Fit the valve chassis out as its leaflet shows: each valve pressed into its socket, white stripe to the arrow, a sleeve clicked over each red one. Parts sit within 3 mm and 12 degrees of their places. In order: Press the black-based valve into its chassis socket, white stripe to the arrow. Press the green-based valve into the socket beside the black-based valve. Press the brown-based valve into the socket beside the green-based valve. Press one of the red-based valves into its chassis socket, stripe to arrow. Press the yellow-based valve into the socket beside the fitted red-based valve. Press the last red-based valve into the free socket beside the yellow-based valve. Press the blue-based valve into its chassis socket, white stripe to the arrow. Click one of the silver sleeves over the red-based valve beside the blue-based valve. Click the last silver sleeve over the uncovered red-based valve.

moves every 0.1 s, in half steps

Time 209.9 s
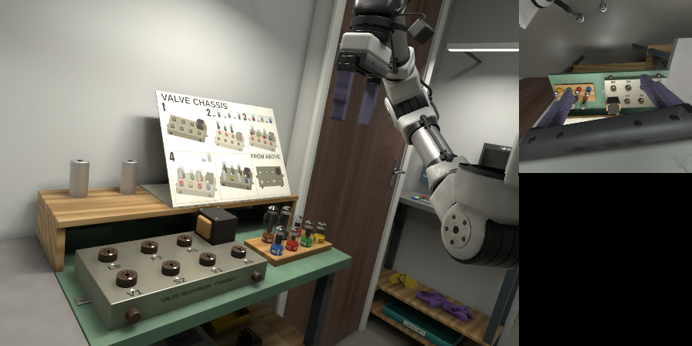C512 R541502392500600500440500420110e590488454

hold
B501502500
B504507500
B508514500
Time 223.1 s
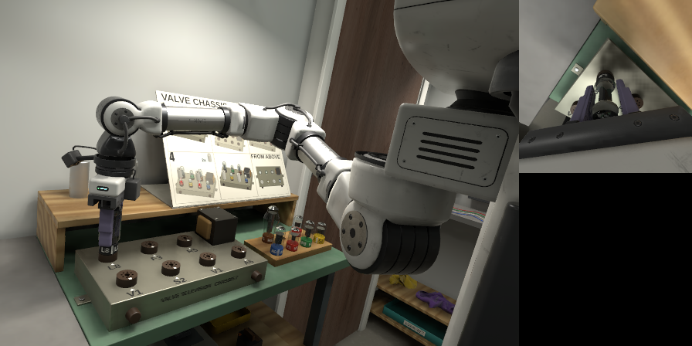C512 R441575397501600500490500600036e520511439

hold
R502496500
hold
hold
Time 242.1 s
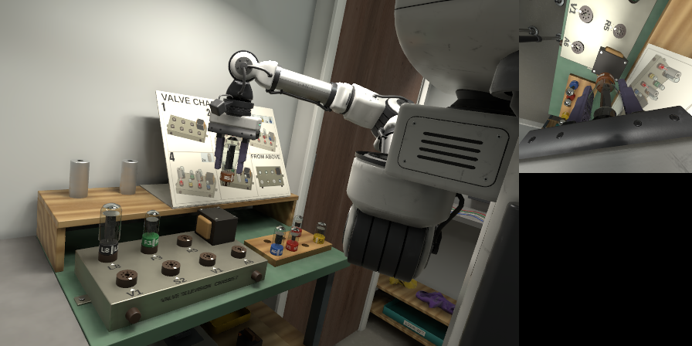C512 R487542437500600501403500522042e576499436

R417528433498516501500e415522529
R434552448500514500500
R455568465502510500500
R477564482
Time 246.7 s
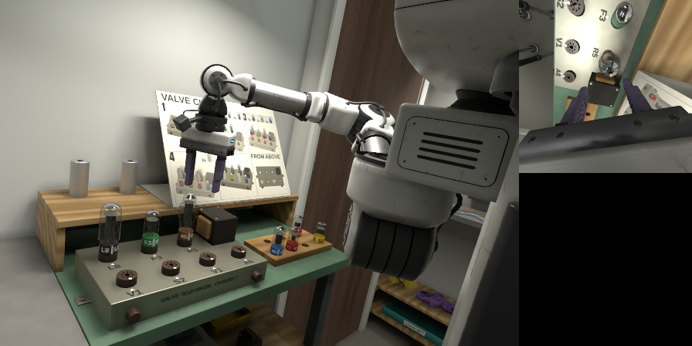C512 R478551430500600500406500533056e567504441

R577512565
R581524568
R581528568
R581530566
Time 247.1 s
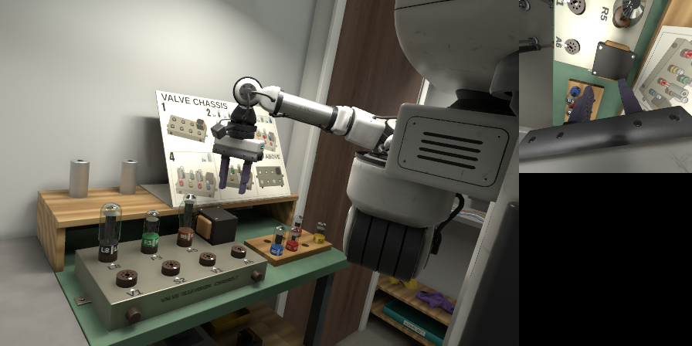C512 R493554442500600500406500533041e584510438

R581530566
R581528568
R581528568
R581528568
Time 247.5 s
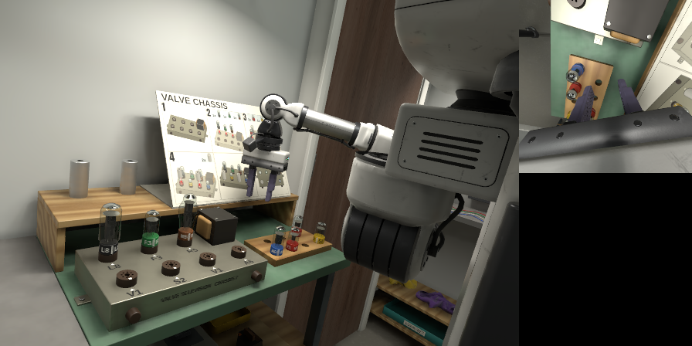C512 R510560456500600499406500533041e598517433

R581528568
R581528568
R581528566
R579528566
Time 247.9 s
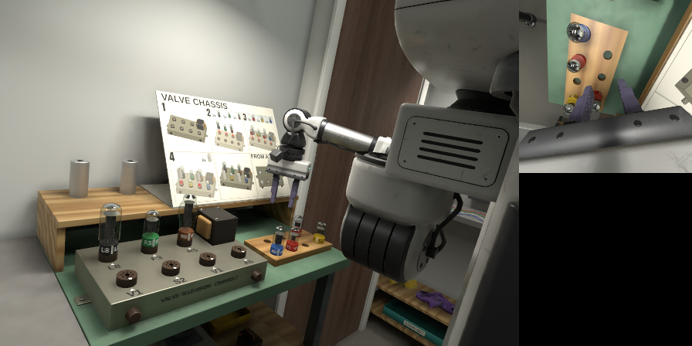C512 R527566471500600499406500533041e607523428

R578526563
R565522554
R547516538
R524508522
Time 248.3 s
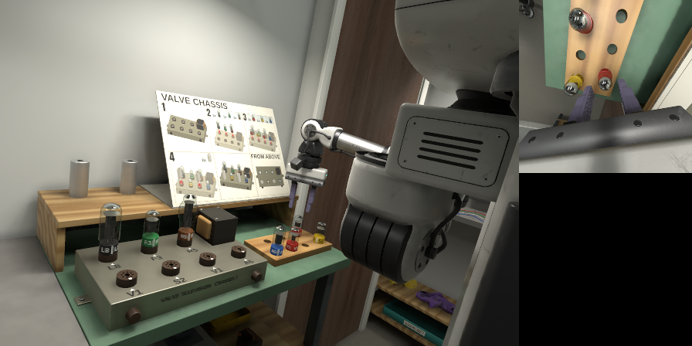C512 R543572483499600499406500533041e611527426

hold
R501500502
hold
hold
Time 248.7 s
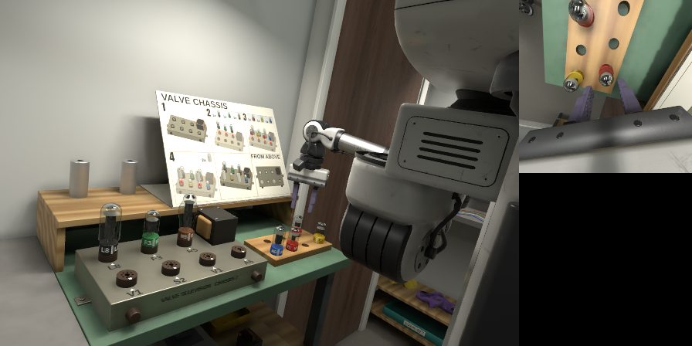C512 R544572485500600500406500533041e611527425

R498514500500500498500
R498530501
R498550501
R500560500
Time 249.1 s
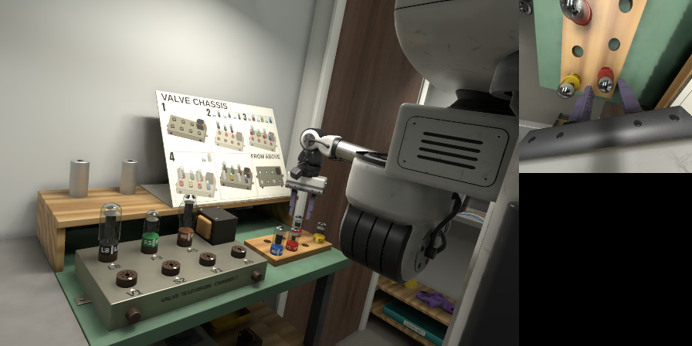C512 R544580485501600500406501533041e611529426

R500554500
R500538500
R500520500
hold
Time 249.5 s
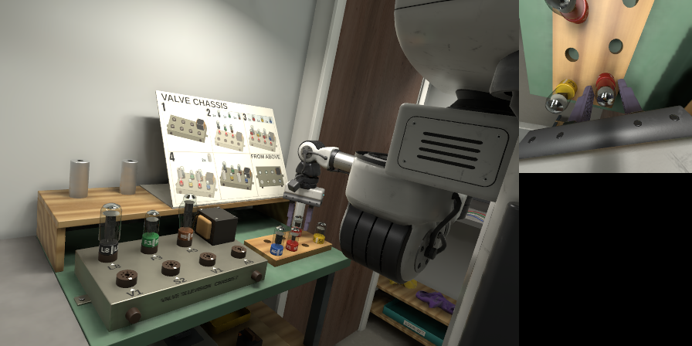C512 R544587485500600500406500533041e612533426

hold
R500498500500500500460
hold
hold
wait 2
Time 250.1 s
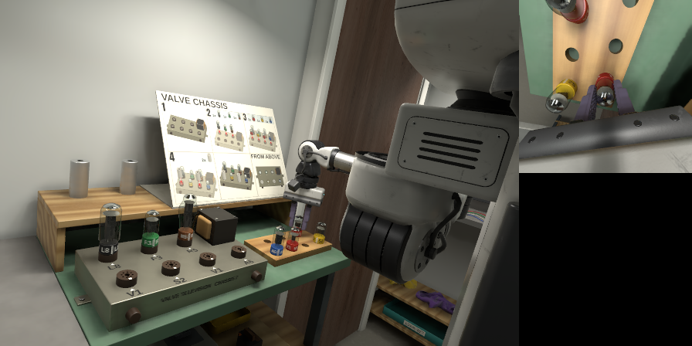C512 R544586485500600500406500533028e612533426

hold
hold
hold
R500484500
R500464498
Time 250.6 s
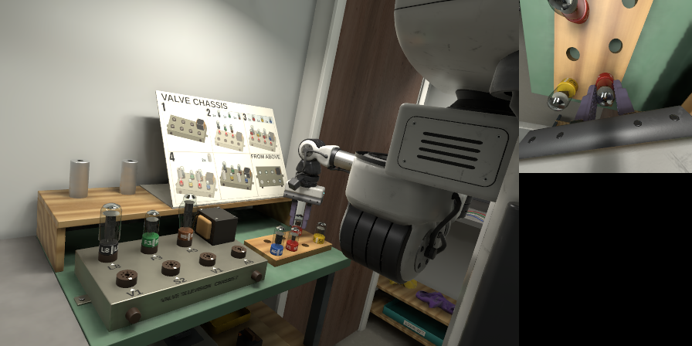C512 R544584485500600500406500533028e612533426

R499432498
R496408493500502500500
R485400476500510500500
R474406455500520502500
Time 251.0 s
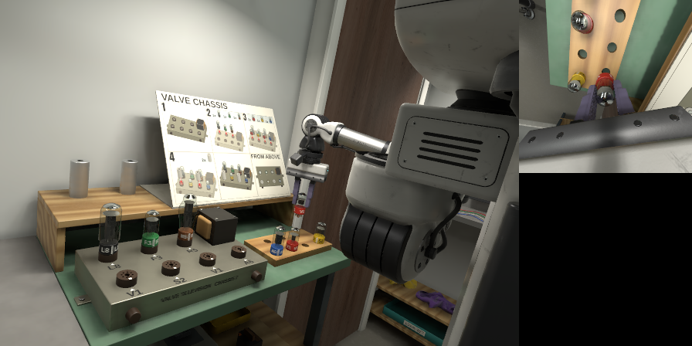C512 R542566481500600500407500538028e611524425

R460426433500530502500
R451448419500538500500
R443470411500542500500
R437484407500544502500
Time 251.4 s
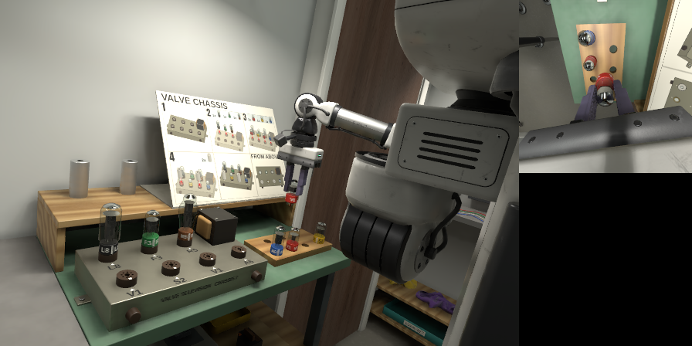C512 R531556464500600501421500562028e610515423

R436496405498546501500e484462498
R434500404498546501500
R432502406500546502500
R431504408500546502500
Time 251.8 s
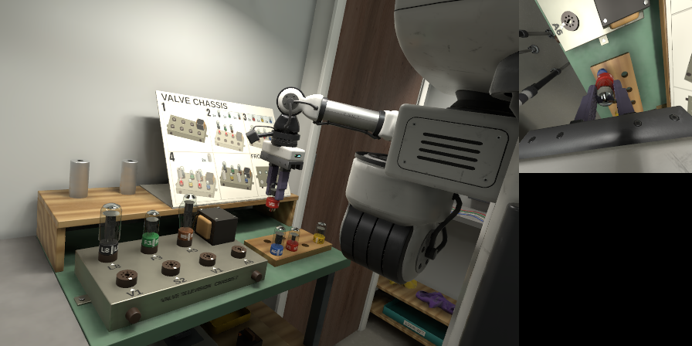C512 R517556444500600501447499585028e606506423

R431504410498546501500e454484528
R429504409498544501500e442506544
R426504411498544501500e431510548
R426504411500546500500e419508549
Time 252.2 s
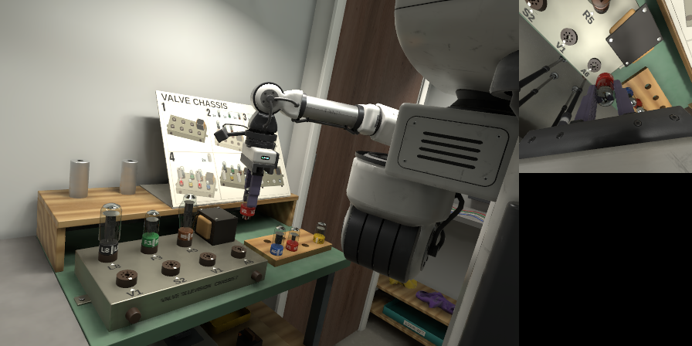C512 R504556428500600500473500596028e594505431

R426504413500546500500e411506547
R424504412500546502500e401496538
R424502414498546501500e394492531
R423502416498546501500e385494525
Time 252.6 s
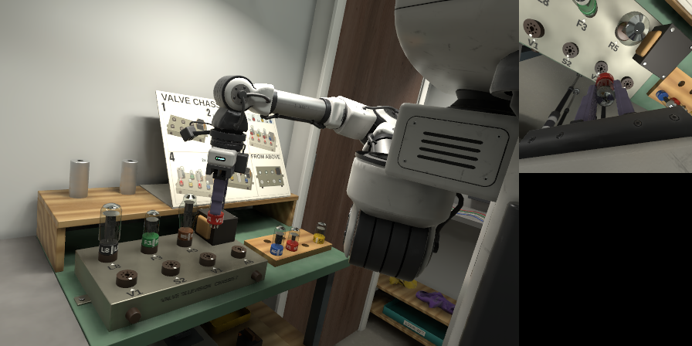C512 R488557409500600500506500600028e573504440

R421504418500546502500e378502521
R421504418500546500500e373510515
R421506418500546500500e370512504
R420508422500546502500e372518495
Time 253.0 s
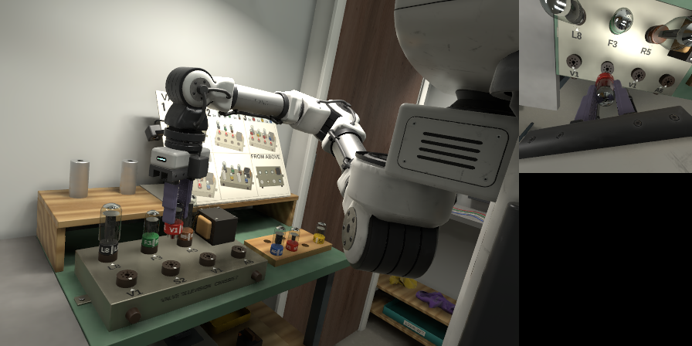C512 R469558390501600501542499591028e546505443

R424514429500542502500e385508483
R435520437498536500500e407496476
R456524459500524500500
R480526481500512502500
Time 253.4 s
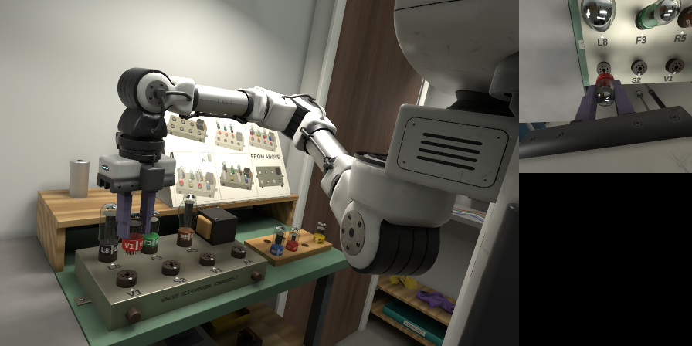C512 R457563379501600501561499579028e525505439

R495516497
R500506500
hold
R500500500
R500502500
